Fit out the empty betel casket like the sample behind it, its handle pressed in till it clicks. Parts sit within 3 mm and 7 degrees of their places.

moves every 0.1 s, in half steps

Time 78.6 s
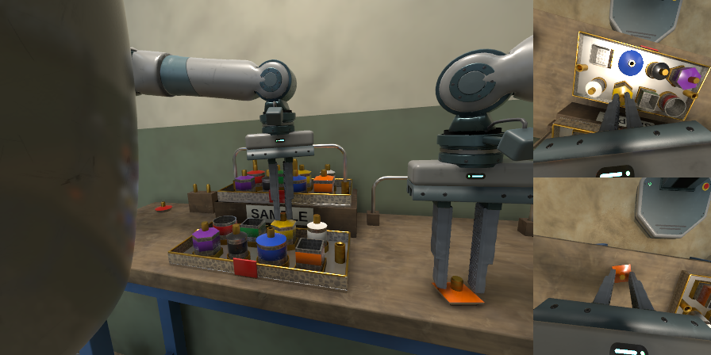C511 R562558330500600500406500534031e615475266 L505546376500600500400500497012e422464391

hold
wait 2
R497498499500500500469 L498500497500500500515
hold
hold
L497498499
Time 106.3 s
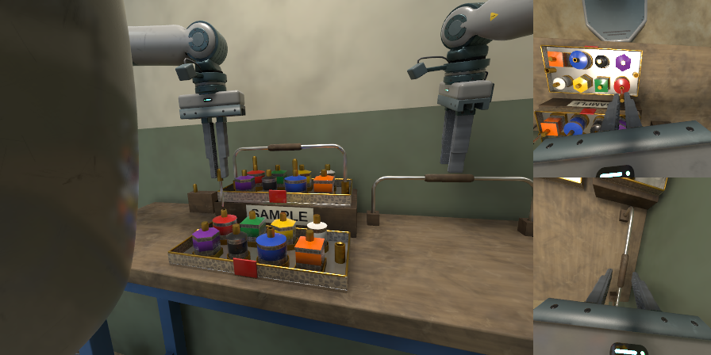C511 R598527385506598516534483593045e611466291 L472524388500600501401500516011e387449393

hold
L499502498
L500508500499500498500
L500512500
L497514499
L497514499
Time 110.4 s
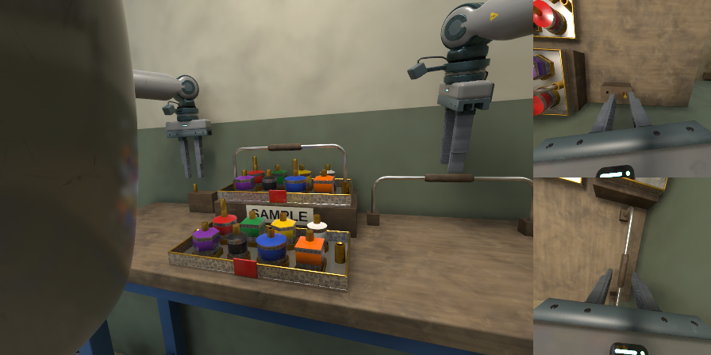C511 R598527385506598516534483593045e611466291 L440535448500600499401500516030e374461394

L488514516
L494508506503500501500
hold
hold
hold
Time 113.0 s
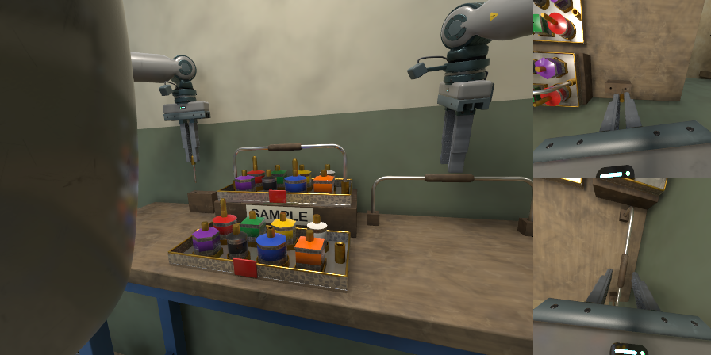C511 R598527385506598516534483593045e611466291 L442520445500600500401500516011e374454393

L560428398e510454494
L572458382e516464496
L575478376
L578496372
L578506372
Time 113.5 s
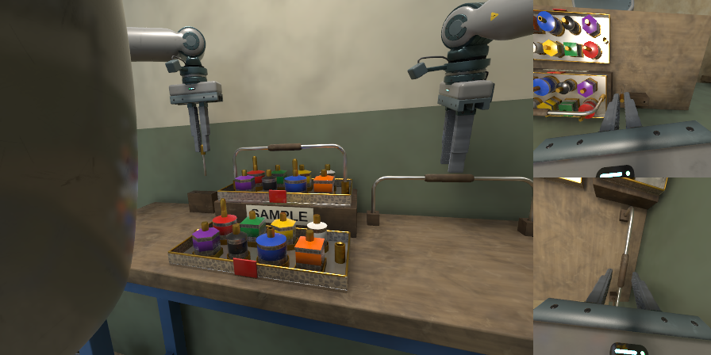C511 R598527385506598516534483593045e611466291 L456513422500600501401500516011e376447392

L579512371
L579512371e555490504
L579514371
L578514372
L577514370
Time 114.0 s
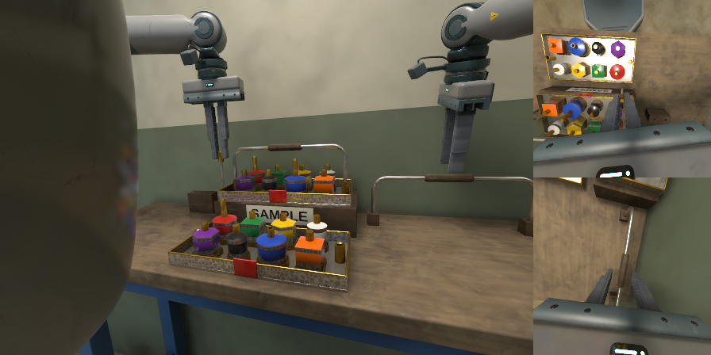C511 R598527385506598516534483593045e611466291 L473516397500600501401500516011e386445392

L577514370
L578514372
L578516372
L575518376e602496489
L573518379
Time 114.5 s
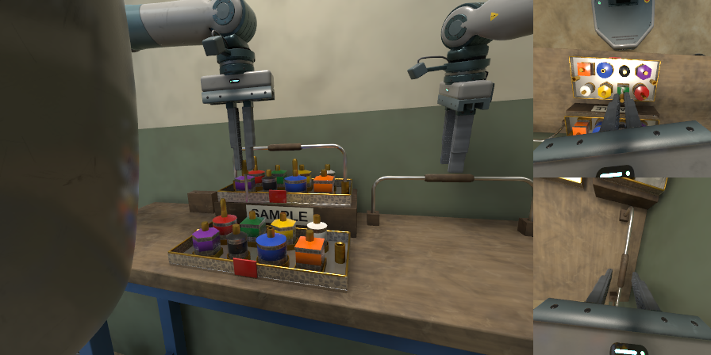C511 R598527385506598516534483593045e611466291 L489519372500600500401500516011e404444392

L562520394
L552520412
L535522439
L520520462
L508514482
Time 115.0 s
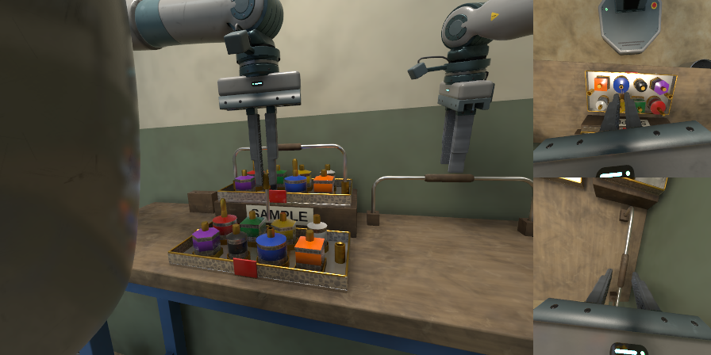C511 R598527385506598516534483593045e611465291 L498524358500600500401500516011e419444389

hold
hold
hold
L499504498
L499510498
L499514498
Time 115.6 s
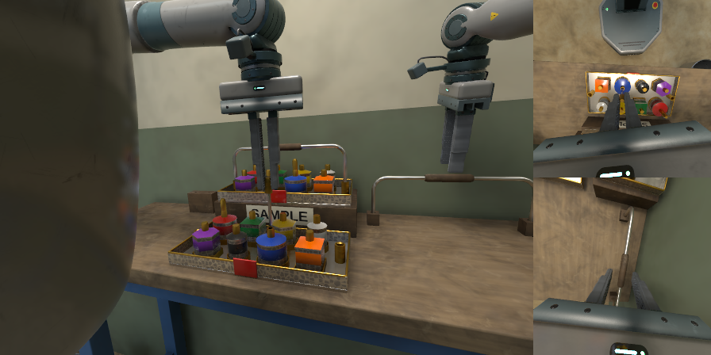C511 R598527385506598516534483593045e611465291 L498525357500600500401500516011e420445389

L497514499
L496514497
L496512497
hold
hold
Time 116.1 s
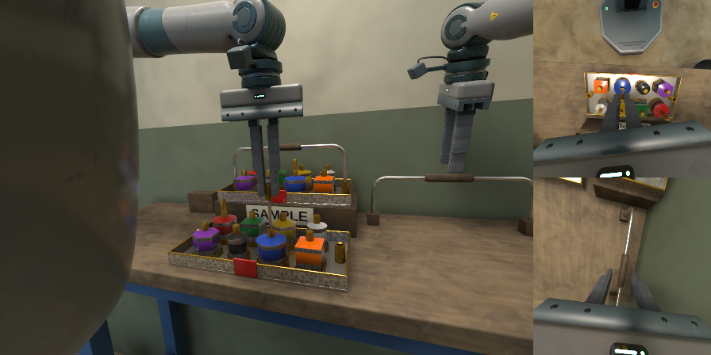C511 R598527385506598516534483593045e611465291 L498528357500600500401500516011e420447389

L497500499
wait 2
L497514499
L497530499
L499546498
R497502499 L499552498
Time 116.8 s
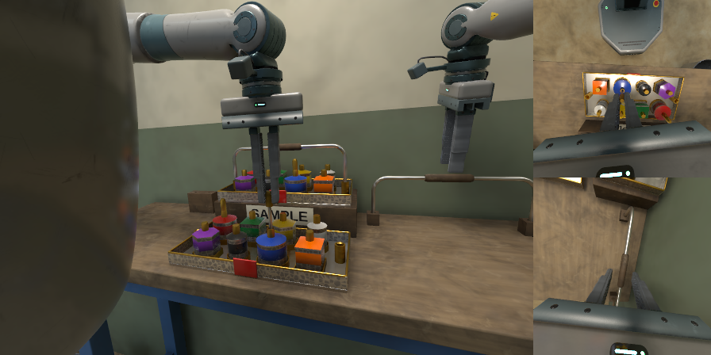C511 R598527385506598516534483593045e611465291 L498532357500600500401500516011e421450390

R498524505 L499550498
R499548510500502500500 L496544497
R500560512 L497534499e507518501
R501558511 L497524499
R501536506
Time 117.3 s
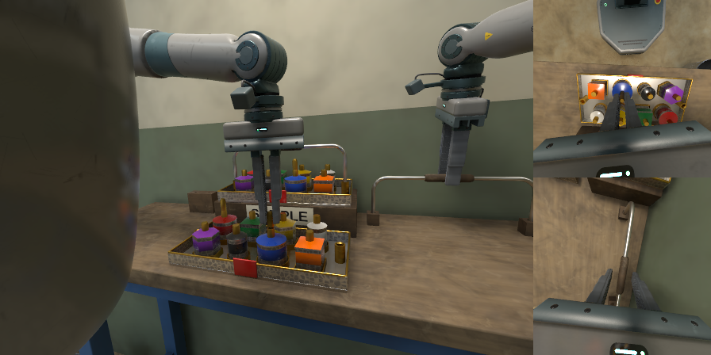C511 R598535387506599516535483592045e610469293 L498541357500600500401500516011e422455390

R498518501
R497504499502500499500 L496500497
R497498499501500497460 L496500497500500500515
R497498499501500497460
R497496499500500500466
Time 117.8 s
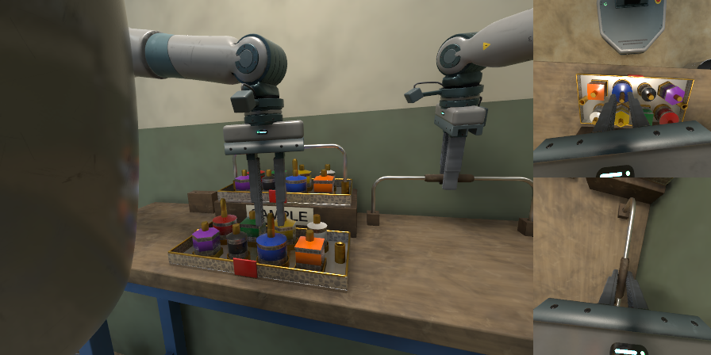C511 R599538387507598516534482592017e610470293 L498542357500600500401500516026e422455390

R497498499500500500500
R497494499 L499496498
R497482499 L499482498
R496464497 L497464499
R496436497e498474501 L488446502
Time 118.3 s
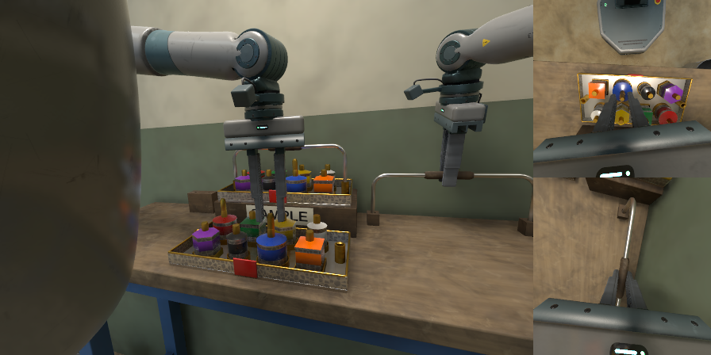C511 R599535388506598516534482592017e610469293 L498539358500600500401500516026e422454390

R495412496e497464504 L476436506
R492388490 L459438516
R486372483 L439448527
R472372465 L426464532
R456384446 L419476536
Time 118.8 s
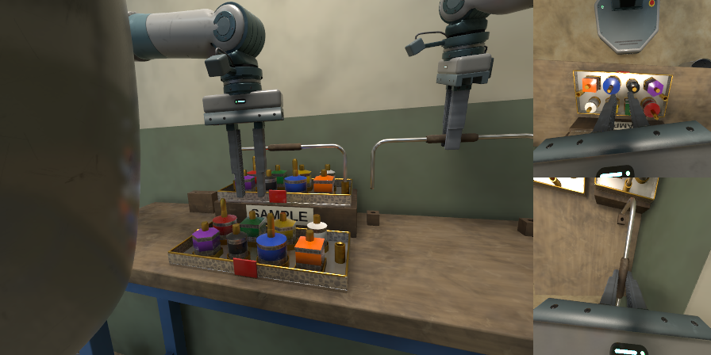C511 R596513385507598517534482592017e610461292 L489528362500600500401500516026e412447391

R437422423 L415486536
R421460407 L413492537
R403494403 L414496539501500502500
R389510408e507500467 L414500539e408498503
R378518424e503498489 L414502539
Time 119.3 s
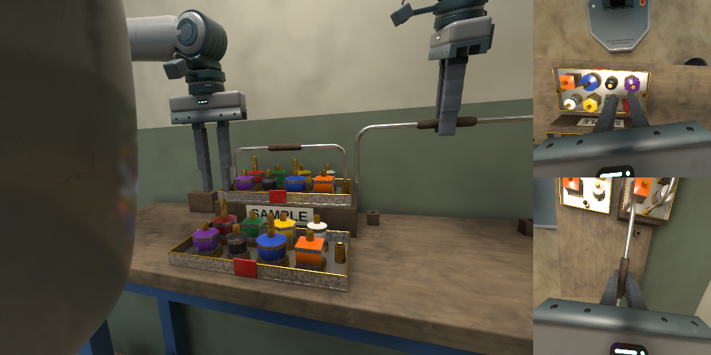C511 R579507368507598517534481592017e612459283 L472527370500600500401500516026e393447393

R369520438e496492514 L412504540
R362522453 L412504540
R356522468 L412506540
R354522481 L414506539
R354520492 L415506536
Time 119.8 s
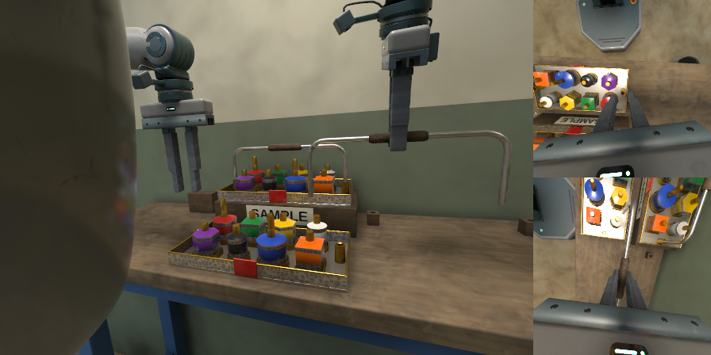C511 R552512360507598517535482592017e610457291 L455529378500600500401500516026e374448392

R354520501e450484620 L415506536
R354518508e439482628 L415504536
R354518517e426484635 L413506537
R354516522e417486635 L414506539
R357518527e406486632 L416506538
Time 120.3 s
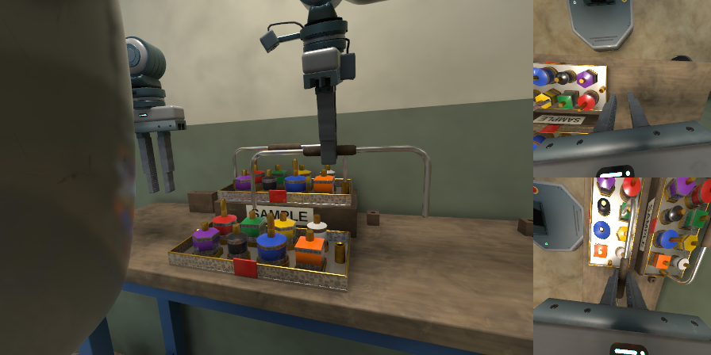C511 R523516363507598516535483592017e598454316 L438530386500600500401500516026e356451387

R359518530e399490627 L419504536
R363520530 L428504531
R372524530 L439502527
R392534524 L455502518
R417542519 L472500511
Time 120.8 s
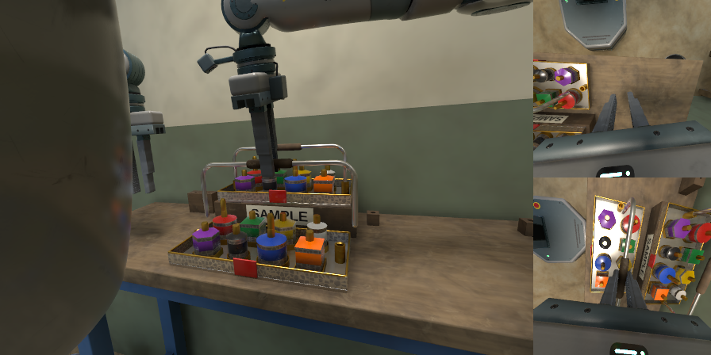C511 R498521370507599516535483592017e578453339 L425531392500600500401500516026e342454382

R449540510 L487500505
R474532503
R491520500 L499498498
hold
hold
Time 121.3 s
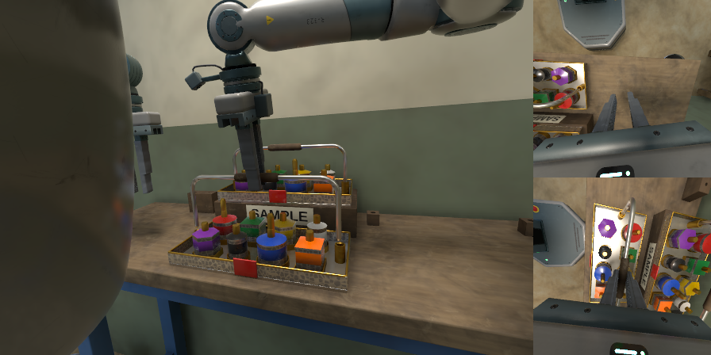C511 R493527371506599516534483592017e572457345 L424531393500600500401500516026e341454381

hold
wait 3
R504498495 L505498497
hold
hold
hold
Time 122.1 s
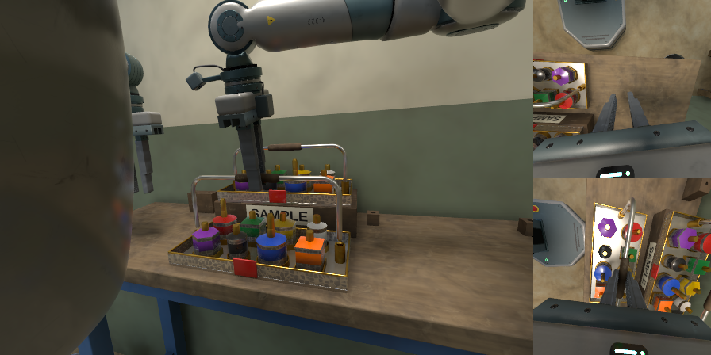C511 R494527371506599516534483592017e572457345 L425531392500600500401500516026e341454381

hold
R499502498
R499506498
R501512497
R501516497
R500516496
